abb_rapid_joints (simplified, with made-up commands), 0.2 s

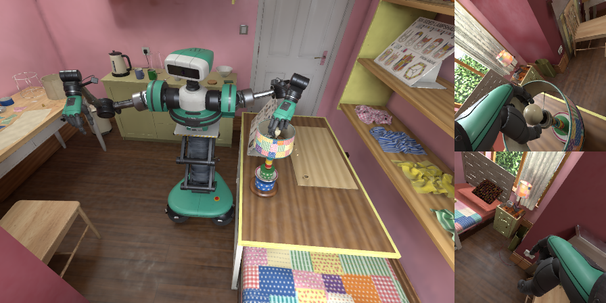R joints 39 72 21 108 88 -105 16, 416 -411 1149, 0 17 -99, 100 10 1, 39, tips 15 10 125, 15 83 126, 6 44 74, -10 40 66, -21 39 59. L joints 56 107 -17 101 125 -85 -24, 380 427 1168, -2 0 -100, -83 56 2, 47, tips 16 -16 124, 24 -77 125, 7 -78 125, -10 -40 62, -21 -39 57. Torso joints 214. Base. Camera 1189 237 1705, -77 -2 -64, -6 100 3
T_ROB_R: MoveAbsJ [38.6,72.2,21.3,108.0,87.7,-104.6,15.8], v10, fine, tool0;
T_ROB_R: g_MoveTo 38.7;
T_ROB_R: Set_thumb [15.3,9.9,124.6];
T_ROB_R: Set_index [14.8,83.5,125.6];
T_ROB_R: Set_middle [6.4,43.8,74.3];
T_ROB_R: Set_ring [-9.8,39.8,66.1];
T_ROB_R: Set_little [-21.2,39.2,59.4];
T_ROB_L: MoveAbsJ [56.5,106.9,-16.7,101.3,125.4,-85.4,-23.9], v10, fine, tool0;
T_ROB_L: g_MoveTo 46.6;
T_ROB_L: Set_thumb [15.6,-15.8,124.2];
T_ROB_L: Set_index [23.5,-77.2,125.2];
T_ROB_L: Set_middle [6.6,-77.5,125.4];
T_ROB_L: Set_ring [-10.1,-40.2,62.4];
T_ROB_L: Set_little [-21.4,-39.4,57.2];
Set_torso [214.4];
Set_base [0.0,0.0,0.0];

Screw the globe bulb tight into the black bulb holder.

T_ROB_R: MoveAbsJ [38.5,72.2,21.3,107.9,87.6,-104.5,15.7], v10, fine, tool0;
T_ROB_R: g_MoveTo 38.8;
T_ROB_R: Set_thumb [15.3,9.7,124.6];
T_ROB_R: Set_index [14.8,84.0,125.6];
T_ROB_R: Set_ring [-9.8,39.8,66.2];
T_ROB_R: Set_little [-20.7,39.1,59.0];
T_ROB_L: MoveAbsJ [56.6,119.1,-19.8,111.8,118.5,-73.6,4.1], v300, fine, tool0;
T_ROB_L: g_MoveTo 46.3;
T_ROB_L: Set_thumb [15.4,-16.3,124.2];
T_ROB_L: Set_index [23.6,-77.4,125.2];
T_ROB_L: Set_ring [-10.1,-40.3,64.0];
T_ROB_L: Set_little [-21.3,-39.4,58.6];
Set_base [0.1,0.0,0.0];
